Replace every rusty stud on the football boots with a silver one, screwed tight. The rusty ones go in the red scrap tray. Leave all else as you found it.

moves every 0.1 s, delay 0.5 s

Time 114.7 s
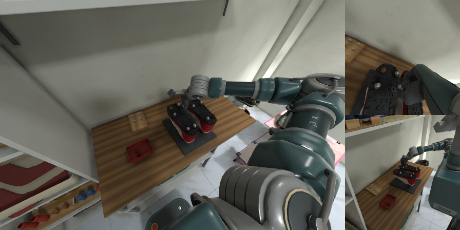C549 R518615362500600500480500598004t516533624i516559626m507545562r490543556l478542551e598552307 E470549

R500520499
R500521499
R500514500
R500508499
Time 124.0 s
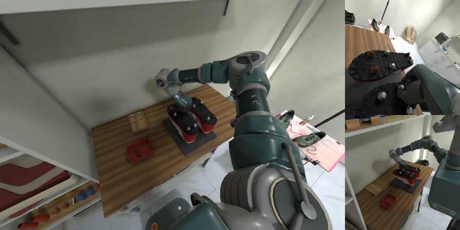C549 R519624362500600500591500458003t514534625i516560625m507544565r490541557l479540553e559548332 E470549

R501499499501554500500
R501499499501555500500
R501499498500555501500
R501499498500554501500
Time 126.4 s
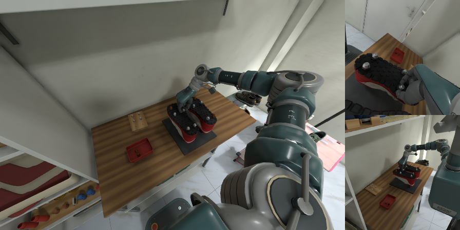C549 R518624363500600500413500450009t516531625i516564626m507545562r490543556l478542551e589555317 E470549

R500499498500441499500r500499503l501500502
R500499498501441499500m500500502
R500499498501440499500m500500501
R500499499501440499500r500501501e491489502
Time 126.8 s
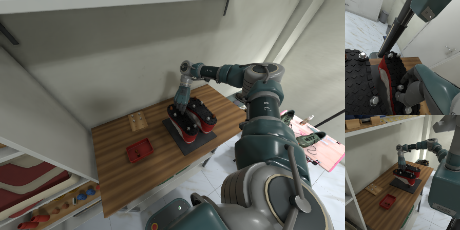C549 R518624362499600500477500403014t515527625i515568625m507543569r490541561l478539556e572554327 E470549

R501499499500441499500r500501501
R501499499500441499500r500501501
R501499498500441500500
R501499499500441500500r500500501e521491492
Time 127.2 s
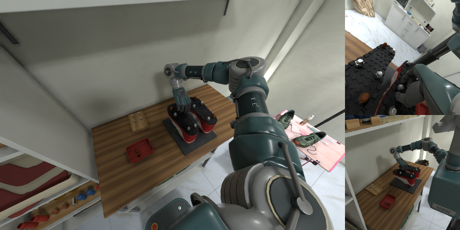C549 R518624362499600500556500417014t515527625i515568626m506543573r490539564l479539559e561552332 E470549

R501500499500441500500
R500500499500441500500
R500500498500441500500
R500500498500445500500e547510475
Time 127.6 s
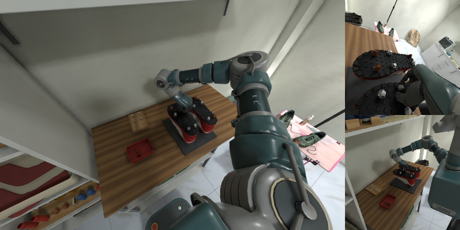C549 R519624362500600500599500485014t515527625i515568626m506543574r490540565l479539559e560548332 E470549

R500499498501464500500
R500499499
hold
hold
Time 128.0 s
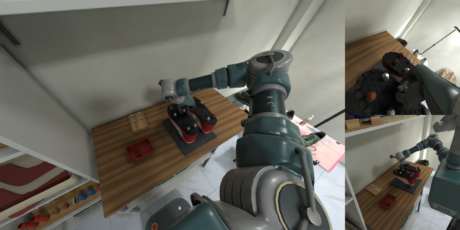C549 R519624362500600499578500563014t515527625i515568626m506543574r490540566l479539559e571546327 E470549

hold
hold
hold
R500500499
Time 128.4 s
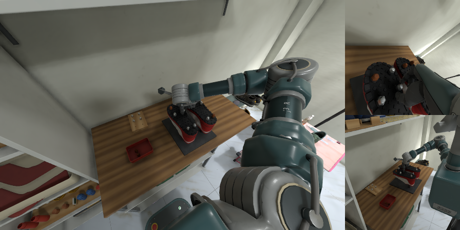C549 R519623362500600500545500589014t515527625i515568626m506543574r490540566l479539559e583548321 E470549

hold
hold
R500499499
hold
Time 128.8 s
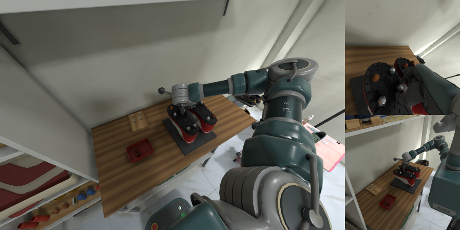C549 R519624362500600500545500589014t515527625i515568626m506543574r490540566l479539559e583548321 E470549

hold
R499499499500498500500t500506500i500494500
R498499498500496500500
R498499498500496500500t500506500i501493500
R499499498500497500500t500500499i501493500
R499499499500499500500i501493500
R499499499500502500500t501508498i501492497
R499499498500506500500t502523493i503480491m500500498r500501498l500500498
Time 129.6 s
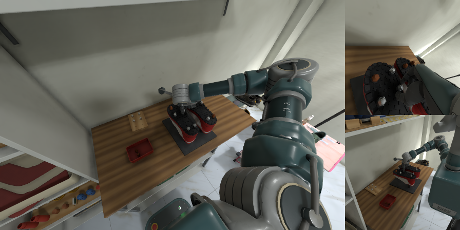C549 R519624363500600500544500590010t515530625i515565626m506543574r490540566l479539559e584548320 E470549

R499499498500509500500t504534485i506470483m500500497r500500497
R499499498500517500500t505536483i507466481m500500497r500500497l501500497
R499499498500526500500m500500497r500500497
R499499498500538500500m500500497r500500497l501501498
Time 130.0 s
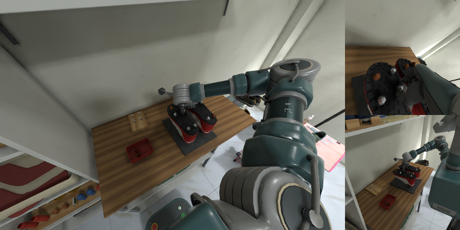C549 R518623363500600500541500591006t515530624i516559627m506543574r490540566l479539559e584548320 E470549

R499499498500547500500m500500497r500500497l500500498
R498499498501552500500m500500497r500500497l500500498e466501516
R498499498500553499500
R498498498500553499500m500500497r500501497l500501498e472504511
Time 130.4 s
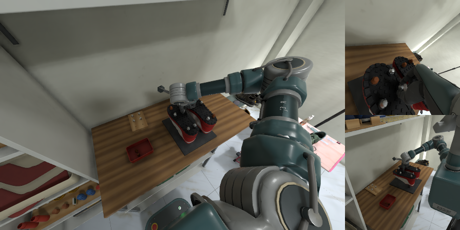C549 R518624362500600500557500582002t514534624i516558625m506543571r490540563l479539557e581548322 E470549

R498498499500553500500e477501508
R498498499500554500500t508535483m500500497l500501498
R498498499500554500500m500501498r499501499e487504504
R498499499500553501500
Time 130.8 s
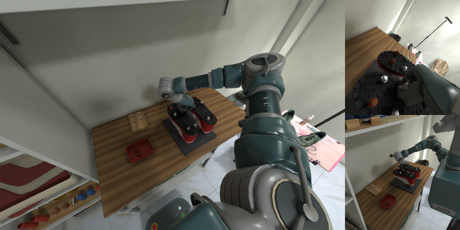C549 R518624362500600501595500531002t513534624i516558625m506544567r491540559l479540554e569548328 E470549

R498498499501553501500
R499498500501553501500m500501499r500502499l500501499
R499499500500553500500
R499499500500553500500
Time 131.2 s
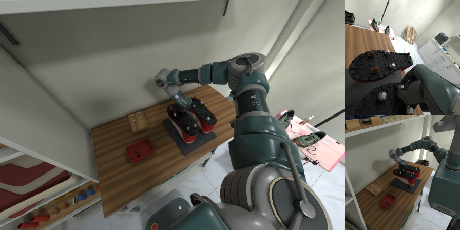C549 R518624362501600500591499458002t514534624i516559625m506544564r491541557l479541552e559550332 E470549

R499499500501553500500e525503491
R500499499501553501500
R500499499501552501500
R500499499500547500500
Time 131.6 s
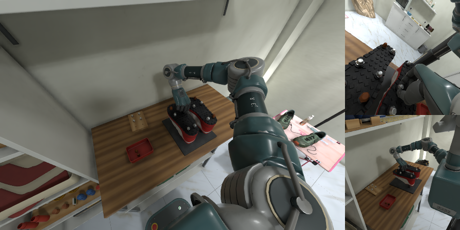C549 R518624362500600500539500408003t514534624i516559626m506545563r490543556l478542551e560553332 E470549

R500499499500540500500
R500499499500531500500
R499499499501524501500
R499499499501518500500
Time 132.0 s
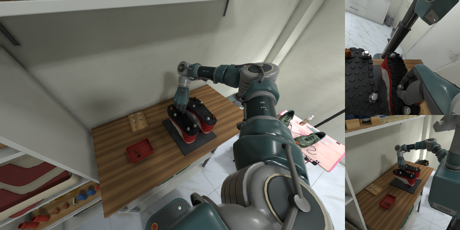C549 R518625363500600500467500406003t515534624i516559625m506546562r490543556l478542550e569555329 E470549

R499499500501514500500t512535483
R499499500500511500500
R499499500500510500500
R499499500501508500500
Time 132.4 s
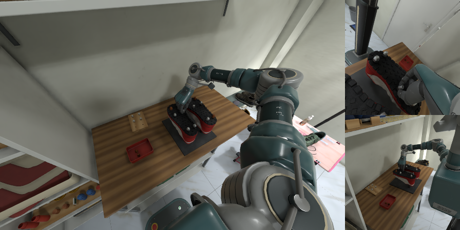C549 R518625363501600499424500435003t511535624i517558625m506546562r490543556l478542550e581556322 E470549

R499499500501507500500t515535483
R500499500501506500500
R499499500501505500500
R499499499501504500500
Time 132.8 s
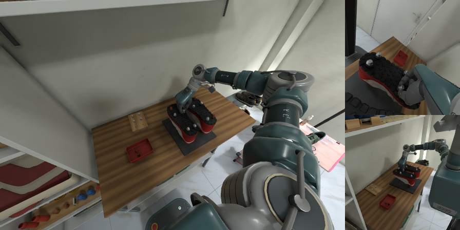C549 R518625363500600499414500449002t510535623i517558625m506546562r490543556l478542550e586556319 E470549

R499499500501504500500
R500499500501504500500t516535482
R500499500501504500500
R499499500500503500500
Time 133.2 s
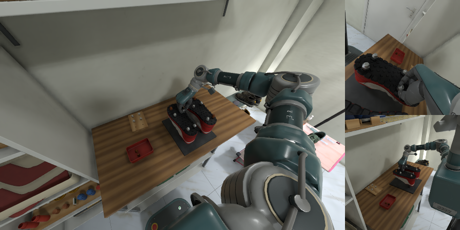C549 R518625363500600499409500459003t510534624i517558625m506546562r490543556l478542550e588556317 E470549

R499499499500502500500
Rt517536482i506468482
hold
hold
